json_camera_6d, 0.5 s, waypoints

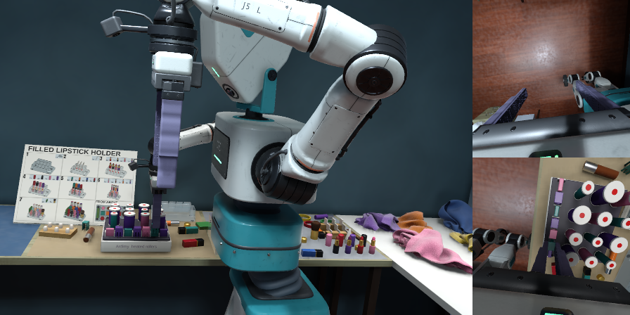R -267 218 1524, -8 98 18, -22 -19 95, 17. L -108 15 680, -10 98 18, -21 -20 96, 128. Base. Camera 1390, 9 -98 -18
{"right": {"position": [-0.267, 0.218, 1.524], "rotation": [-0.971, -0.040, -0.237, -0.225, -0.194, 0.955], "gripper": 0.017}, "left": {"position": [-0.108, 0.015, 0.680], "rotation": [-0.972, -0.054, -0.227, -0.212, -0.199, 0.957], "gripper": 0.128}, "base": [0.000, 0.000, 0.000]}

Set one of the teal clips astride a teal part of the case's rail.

{"right": {"position": [-0.269, 0.232, 1.527], "rotation": [-0.971, -0.041, -0.237, -0.225, -0.194, 0.955], "gripper": 0.032}, "left": {"position": [-0.108, 0.015, 0.680], "rotation": [-0.972, -0.054, -0.227, -0.212, -0.199, 0.957], "gripper": 0.128}, "base": [0.000, 0.000, 0.000]}
